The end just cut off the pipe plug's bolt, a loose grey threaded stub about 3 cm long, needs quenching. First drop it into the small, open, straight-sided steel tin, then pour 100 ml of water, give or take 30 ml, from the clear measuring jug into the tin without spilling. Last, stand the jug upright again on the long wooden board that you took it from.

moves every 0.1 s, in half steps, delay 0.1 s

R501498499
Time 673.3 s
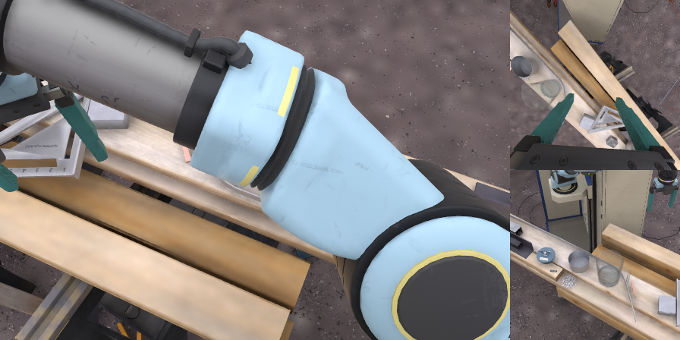C563 R447594298500600500407500464080e525566268

R510502502500502500500
R524506508500506500500
R546512518500514500500
R566518524500522500493
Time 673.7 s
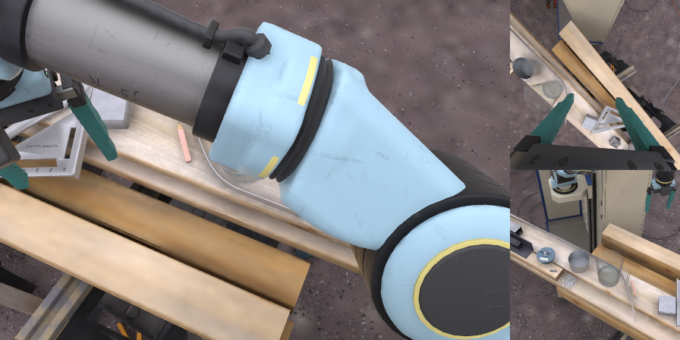C563 R452596300500600500405500468080e531563270

R584524532500528500500
R591528534499534501495
R593528534499538501500
R589526532500538500494
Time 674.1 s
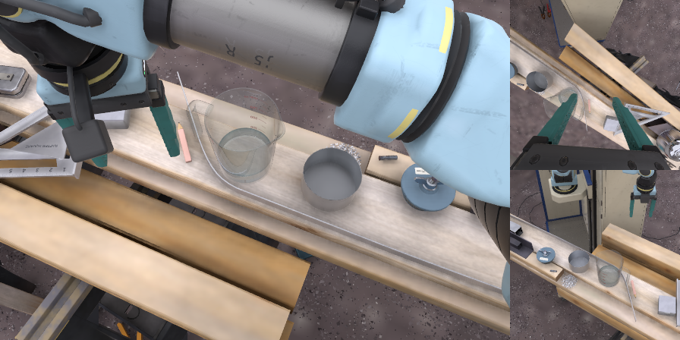C563 R470602307499600500400499492068e552557273

R584524532500538500500e570474487
R579524530499538499494
R577522527499538499500
R575524529500538500494
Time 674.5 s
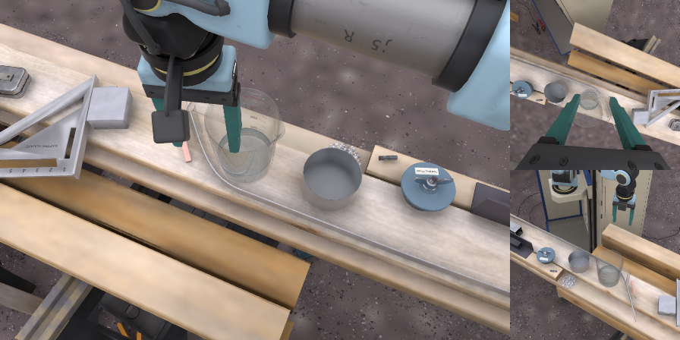C563 R487608313500600500402500521056e566552270

R574522527500536500500
R572522529500538500495
R571522527500538500500
R573522526500538500496
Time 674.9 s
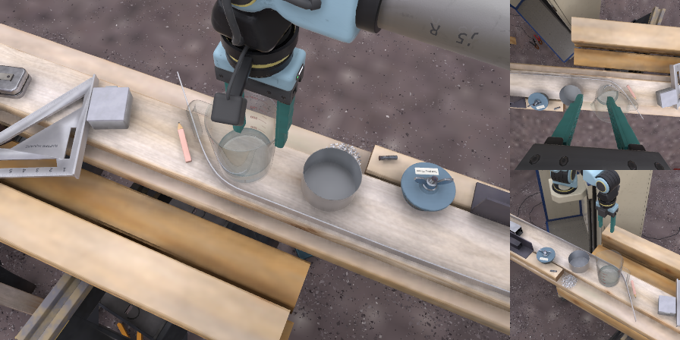C563 R503613320500600500412499547045e576549267

R571522527500538500500
R571522527500538500496e541500497
R571522527499538499500
R571524527500536500500
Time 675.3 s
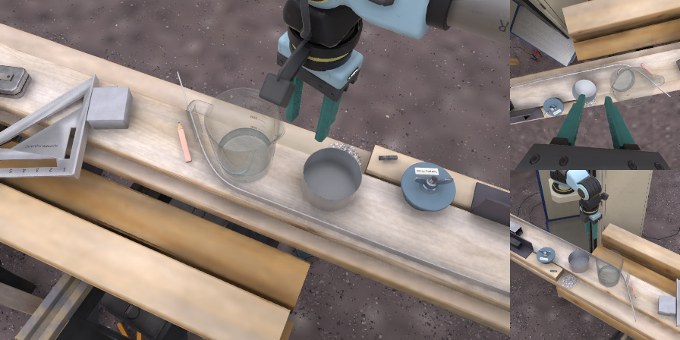C563 R518618326500600500429500570037e585549265

R570526526500538500500
R571530524500538500497
R570538526500538500500
R568544527501538499500
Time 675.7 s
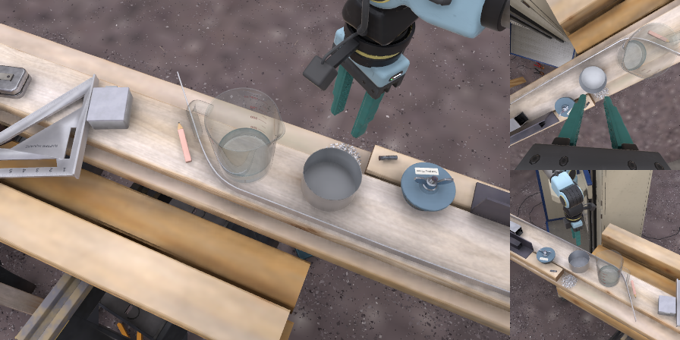C563 R533625331499600500451500587034e591549263

R567554525500538497500
R564564523500538500500
R560574524500536500500
R557584521500536500500
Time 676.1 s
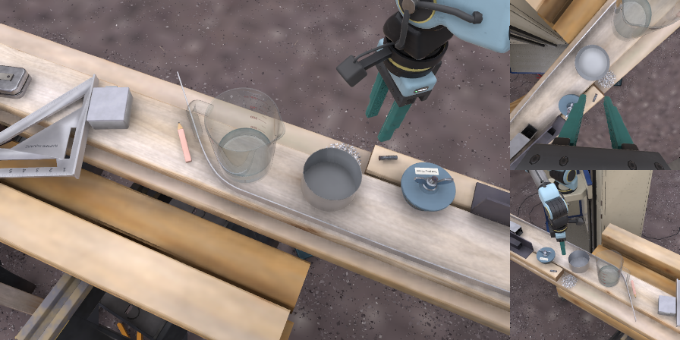C563 R547639337500600500478500597034e596551265

R549592518500532500500e512522525
R540596514501526499500
R529584511501518499500
R520562506
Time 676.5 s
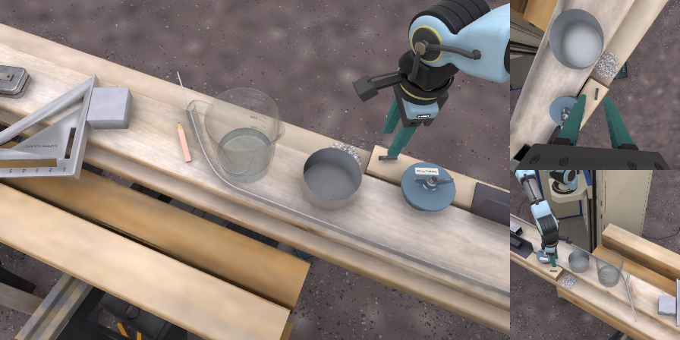C563 R556659340500600500497500600034e599557271

R513542502
R506524500
R503512500
hold
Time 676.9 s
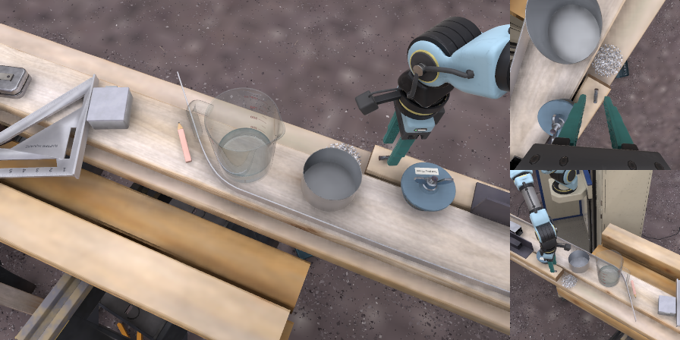C563 R558666341500600500498500600034e600560274

hold
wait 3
R501496499
hold
hold
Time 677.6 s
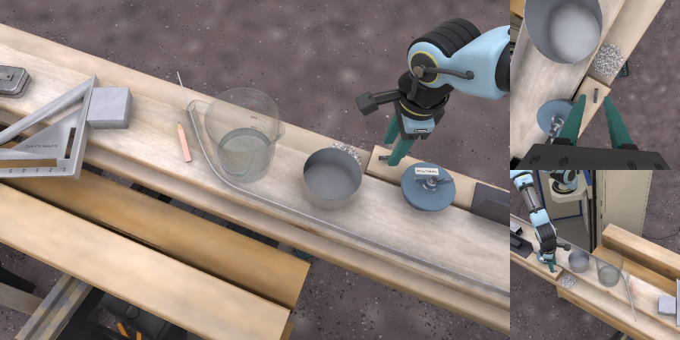C563 R558665341500600500498500600034e600559274

hold
R501502499
R501506499500500500497
R503508500
R503508500
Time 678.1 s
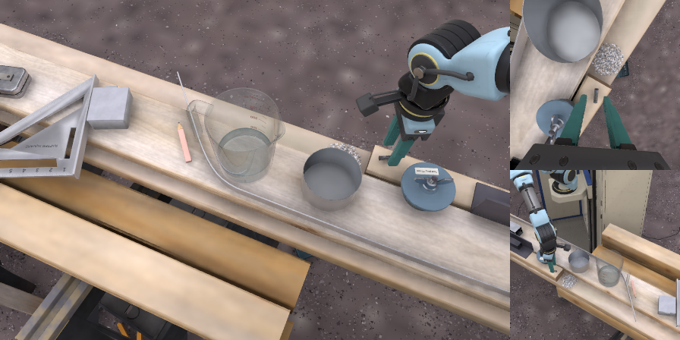C563 R558667341500600500498500600031e600560274

R504508499
R504508499
R504510499
R504510499500502500497
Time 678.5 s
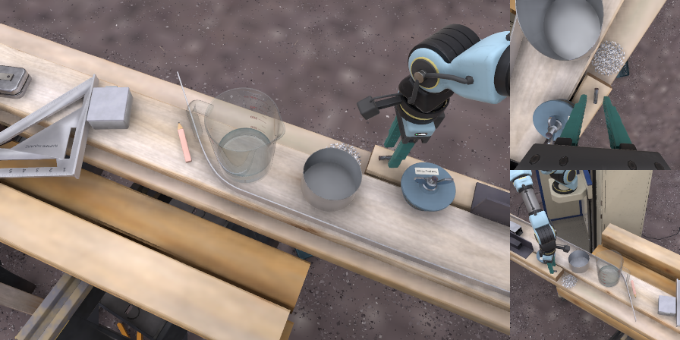C563 R559669341500600500498500600031e601561275

R504508499500502500497
R503508497
R504510499
R504510499
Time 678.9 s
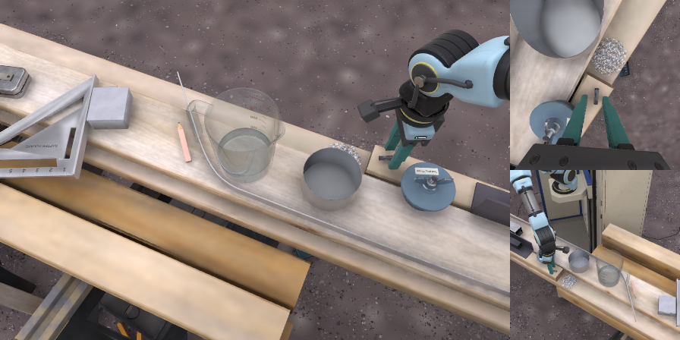C563 R560671341500600500499500600028e601562275

R504508499
R504508499
R503508500
R500498500
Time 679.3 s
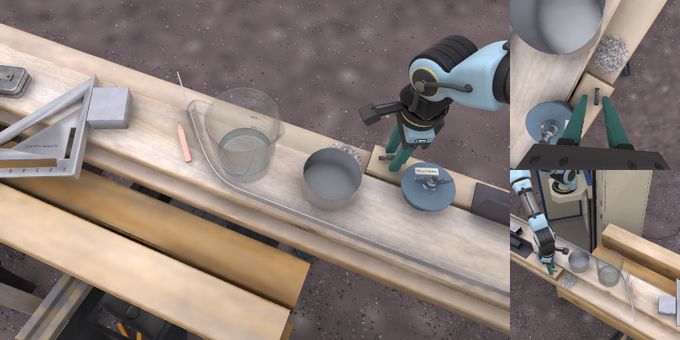C563 R561673341500600500499500600028e602562276

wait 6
R501498499
R501496499500502500472
hold
R500498500500500500500
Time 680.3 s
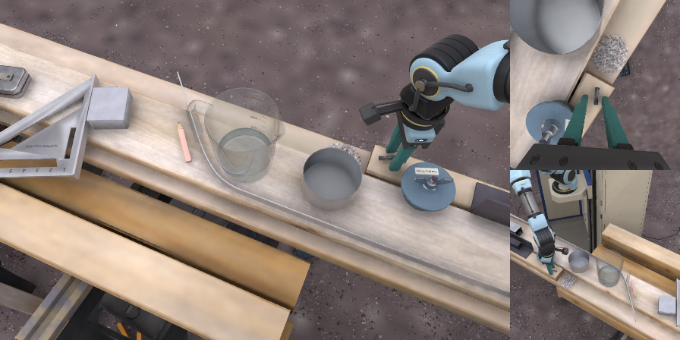C563 R561672341500600500500500600017e602562276

R500498500
hold
hold
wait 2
R500488497
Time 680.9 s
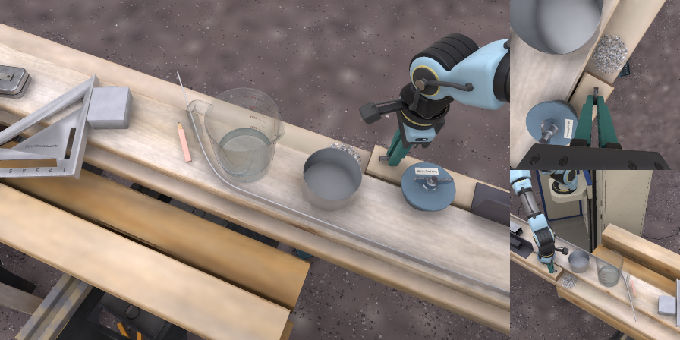C563 R561672341500600500499500600008e602562276

R500476497
R499460499
R494446497
R479434489
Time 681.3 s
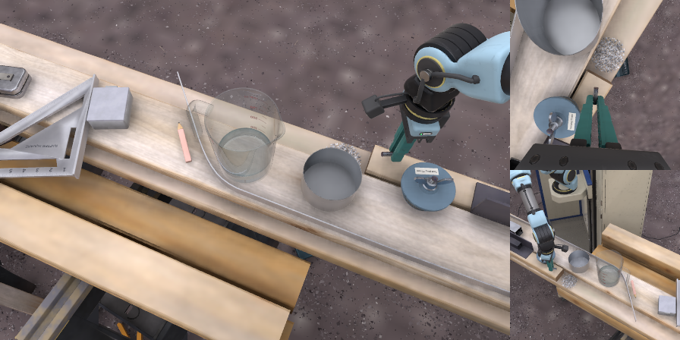C563 R560665341500600500499500600008e602559273

R465430480
R448448469
R434470463
R429490462
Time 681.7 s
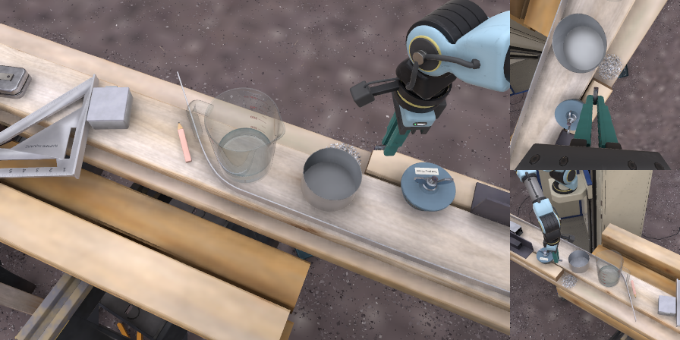C563 R549654335500600500499500600008e596553268

R432500462
R440504468e468490497
R454506474
R468504483
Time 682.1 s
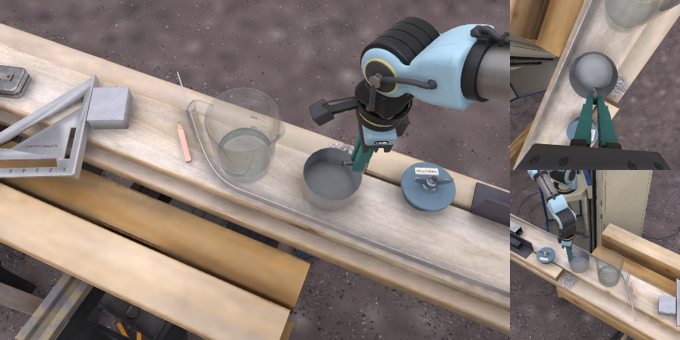C563 R537655328500600500499500600008e590551267

R481502488
R490500493
hold
hold
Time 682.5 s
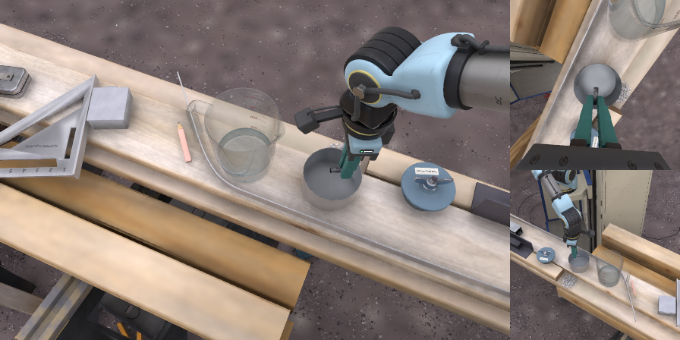C563 R534655327500600500499500600008e589551267

R499506499
R496516498
R492532497
R490542495
R490544495
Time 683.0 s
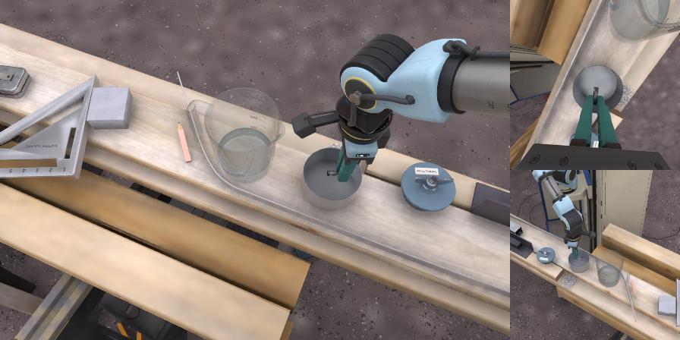C563 R533660326500600500499500600008e588554271

R492540494
R494530497
R496518498500500500516
R499506499
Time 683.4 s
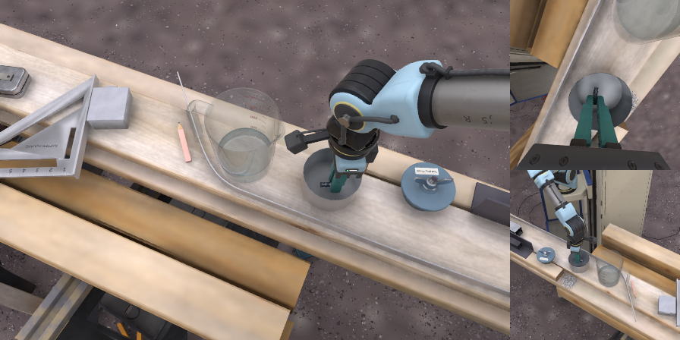C563 R531668326500600500499500600008e587556274

hold
hold
hold
hold
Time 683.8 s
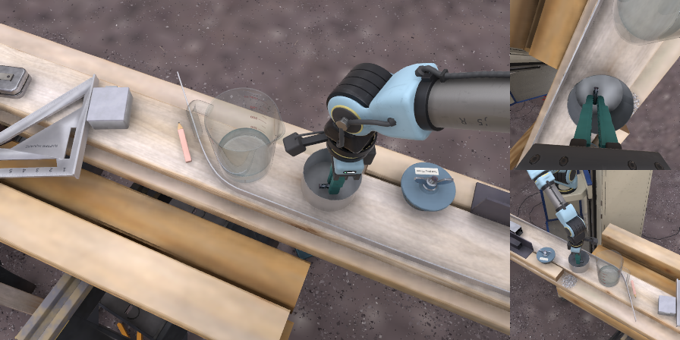C563 R531669326500600500499500600017e587556274

hold
hold
hold
hold
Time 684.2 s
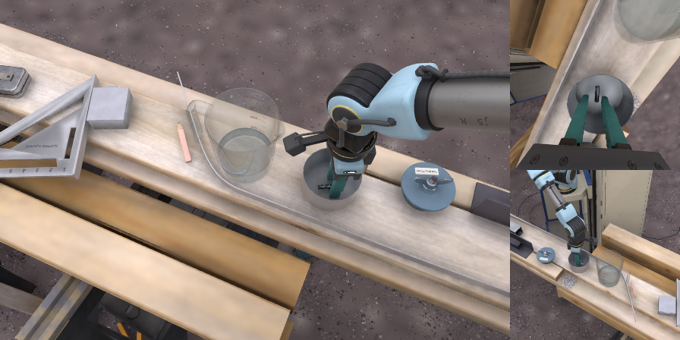C563 R531669326500600500499500600024e587556274

R500484500
R500466500
R500440500
R499418499
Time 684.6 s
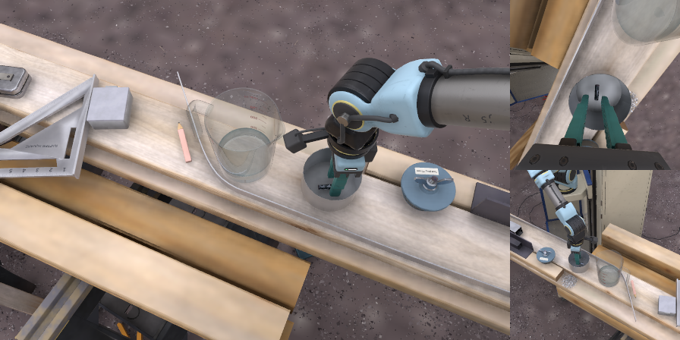C563 R531664326500600500499500600024e587554271

R499402499
R493394501501502501503e510476464
R477394508501508504500e516490482
R460402515500514508512e508502500
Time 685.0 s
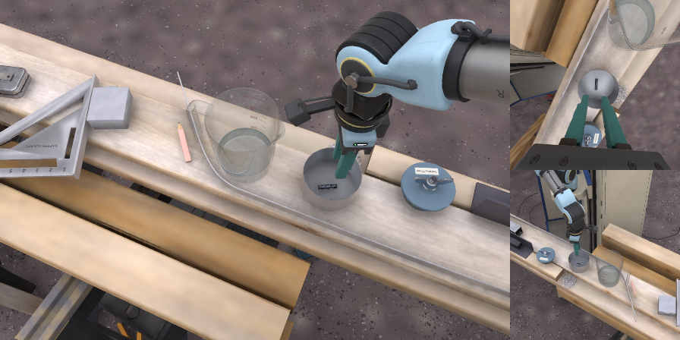C563 R530643326499600501501499600027e589549264

R434426526501518513500e493516525
R411448533502520514512e478528544
R399476538504522513500e460534551
R395496539504524513509e446534547
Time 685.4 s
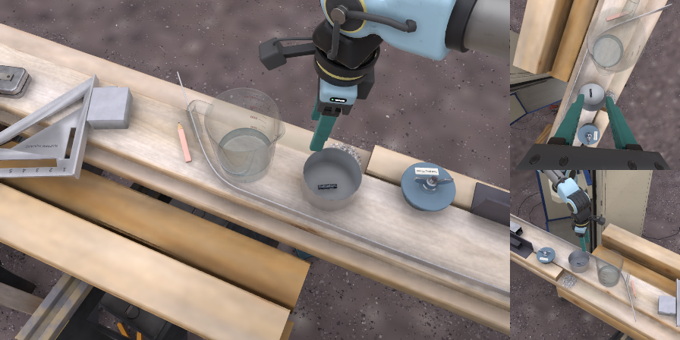C563 R514628332490600502514499599048e585554272

R392508539502524514500e440534544
R392512539504522516500
R395512539504520513500
R399512538505518512500
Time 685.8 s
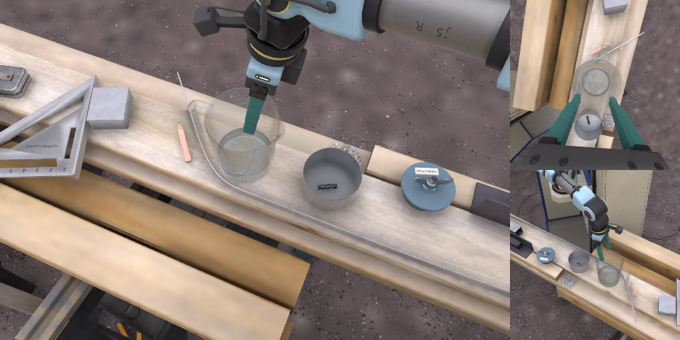C563 R491630341481598506531500595054e571562281

R412510535504514510500
R428508528503510506500
R448506520
R467504511
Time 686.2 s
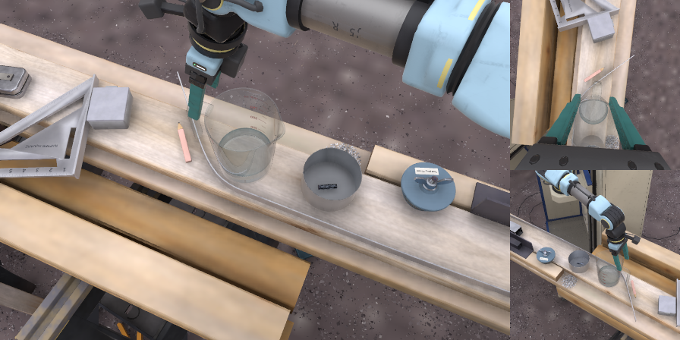C563 R474632348477597509540500592054e558570286

R487500507
R496500501501500501500
hold
hold
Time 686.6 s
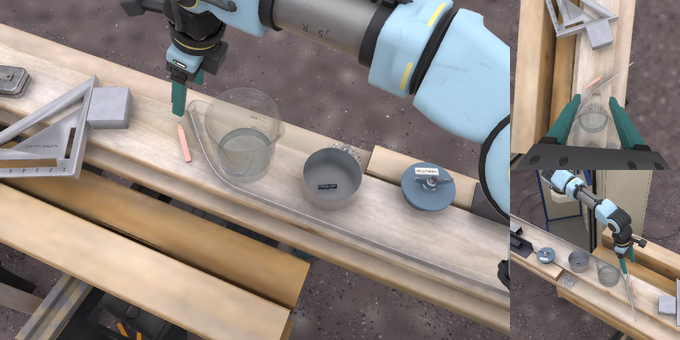C563 R470633349477597510540500592054e557571287

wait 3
R503496500
hold
R503498500
hold
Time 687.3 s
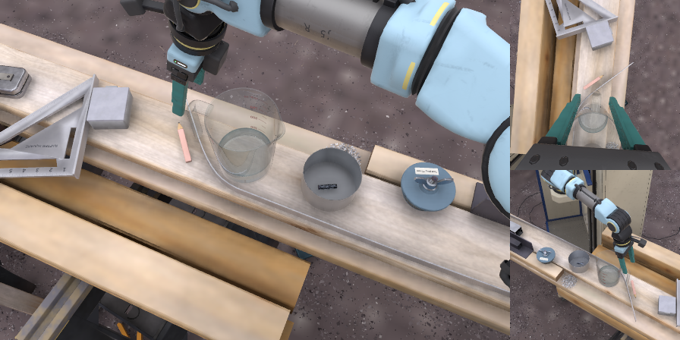C563 R471633349476597510540500592054e557571287

hold
R501506499
R503518500
R504534502500502500500
R504548502500502500490
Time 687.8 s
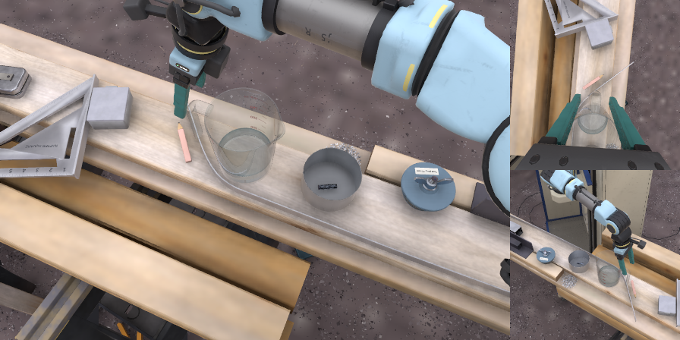C563 R471637349477597510540500592054e558572288

R500560503
R497564503500500500484
R494552503
R496534501
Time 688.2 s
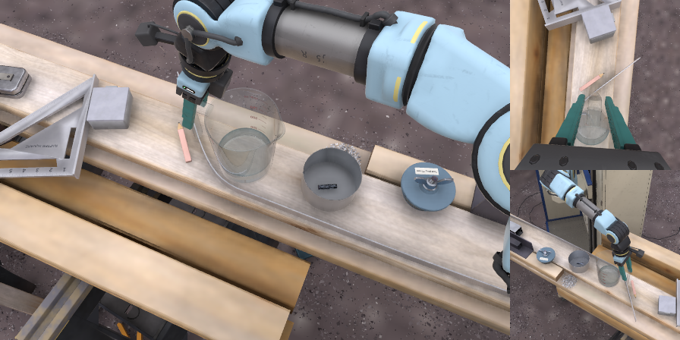C563 R471649350477597510541500591038e558576291

R497518503
R499510501
hold
hold
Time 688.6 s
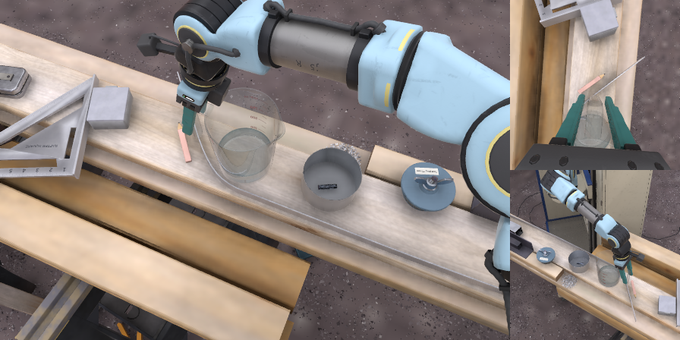C563 R470653351477597510541500591038e557577292

R501498499501500501462
hold
hold
hold
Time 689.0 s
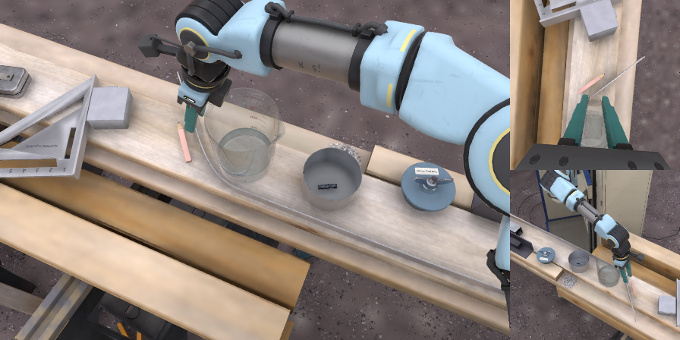C563 R470653351476597511541500591022e558577292

hold
hold
R500496497
R500492497
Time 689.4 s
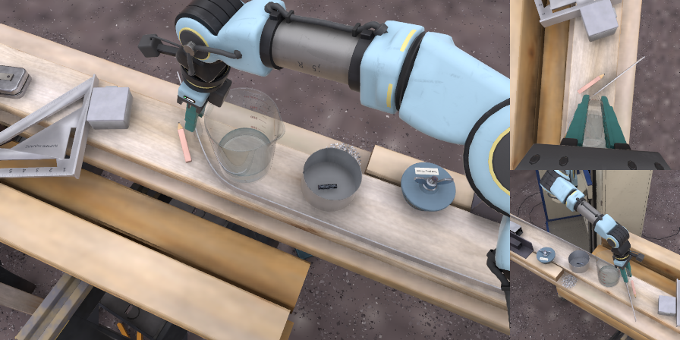C563 R470653351476597511540500591022e558577292

R501486499
R501478499
R501470499
R501466499497500497500e489490491
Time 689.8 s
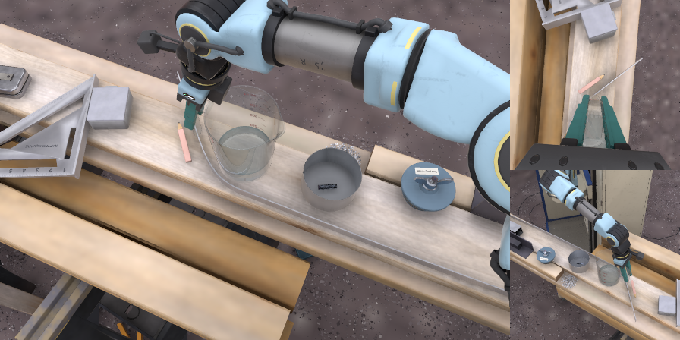C563 R470649351475596511541500591022e558576291

R501470499
R501480499
R503488500500500497500
hold
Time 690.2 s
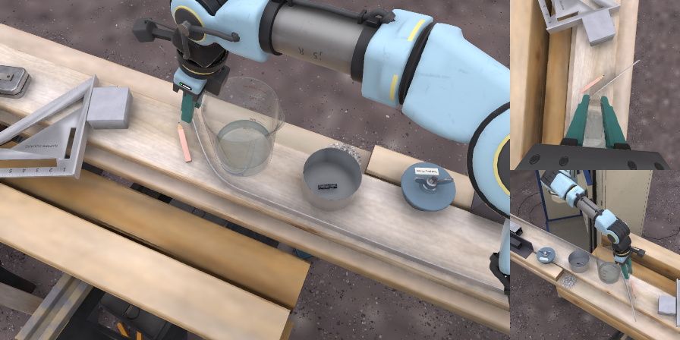C563 R470645351476597510541500591022e557575290

R501494499
hold
hold
hold
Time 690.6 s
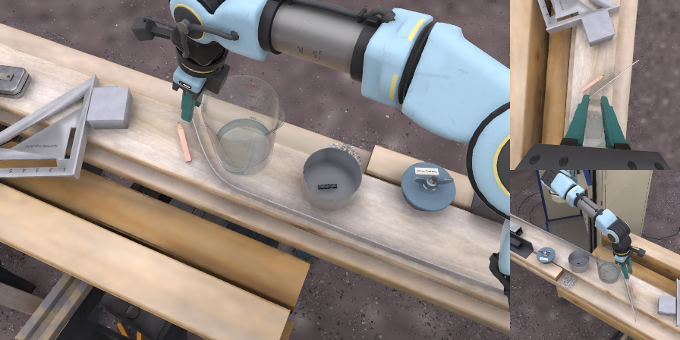C563 R470645351476597510541500591022e557574290

hold
R502496496
hold
hold
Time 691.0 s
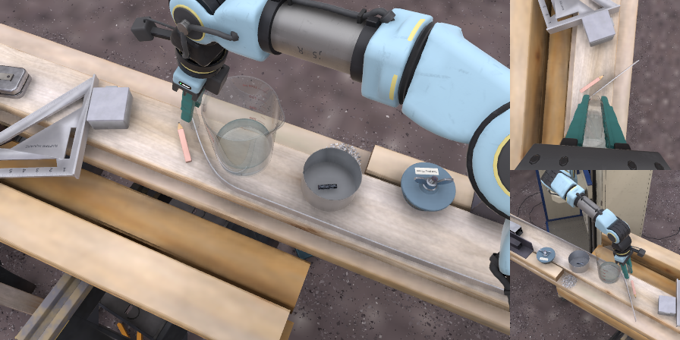C563 R470645351476597510541500591022e557574290

hold
R501490499501500501500
R501482499504500507500
R504472499505500514500
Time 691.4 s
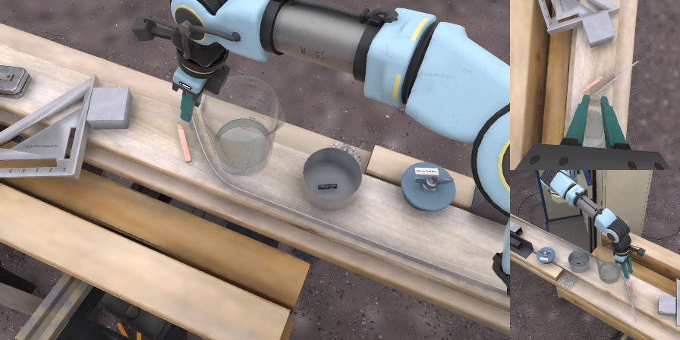C563 R470644351473595512541500591022e559573289

R504466499508500520500
R509464498512500525500
R514462495513500529500
R521466494511500530500e584482485
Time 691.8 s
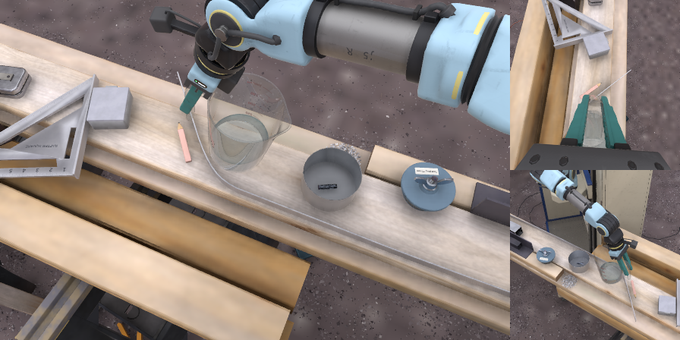C563 R471637351455587521541500591022e572567286

R526468493511500530500e591494490
R529470490513500529500
R533470489513500529500
R536470486511500530500
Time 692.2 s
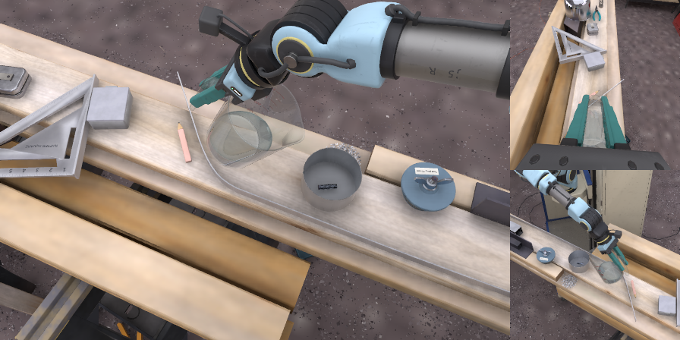C563 R477631349436571529541500591022e591565282

R542472486511500530500
R543476485514500530500
R543480485514498530500
R539484483512498527500
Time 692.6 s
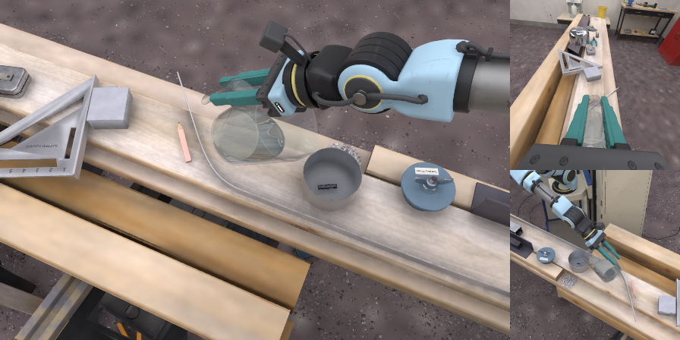C563 R485626346421551535541500591022e609568278

R537486485510500526500
R533484486509500524500
R532484487509500522500
R525482488509500519500
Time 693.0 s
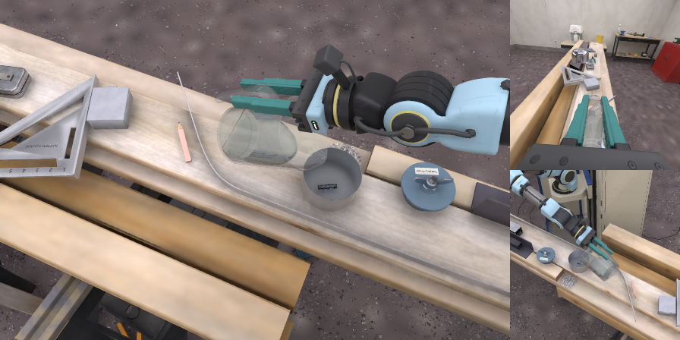C563 R493624344414532539541500591022e623576276

R519480488508500517500
R516482491506498516500
R513484493505498514500
R510486493504500510500
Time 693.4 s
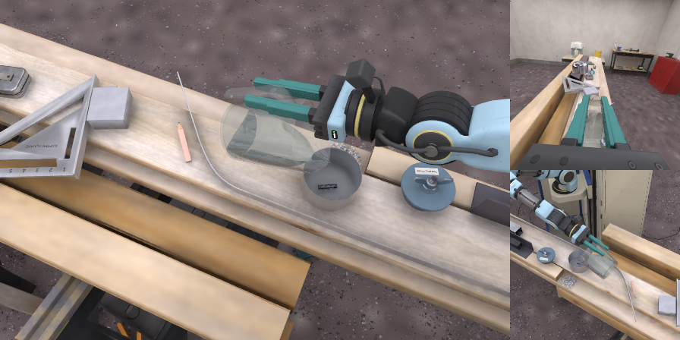C563 R496620342410520540540500591022e631584276

R512486495505500509500
R509486495505500509500
R509488495502500509500
R507490493503500506500
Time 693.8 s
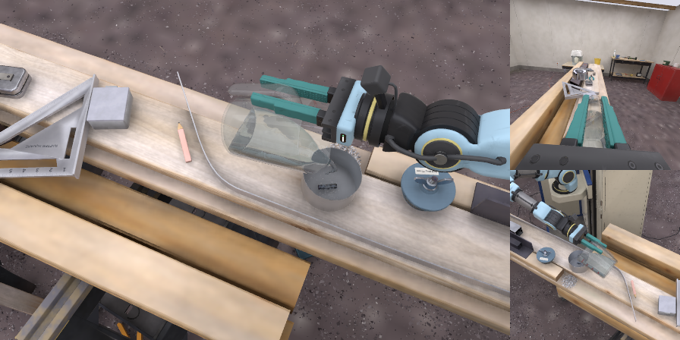C563 R499618341409513540541500591022e635588275

R507492496503500506500
R504492496503500506500
R503492497501500504500
R503494497503500503500
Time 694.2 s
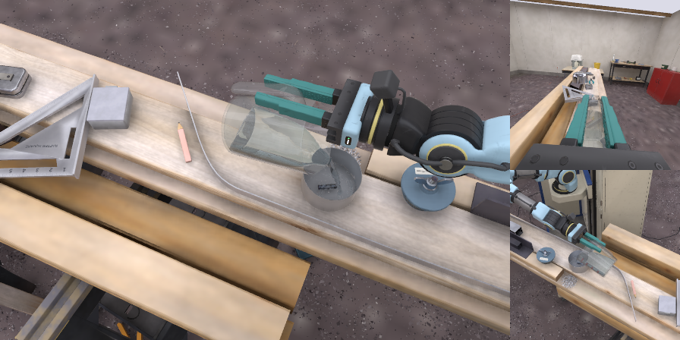C563 R500617340409509541541500591022e636590275

R503496497
R503496497500500503500
hold
hold
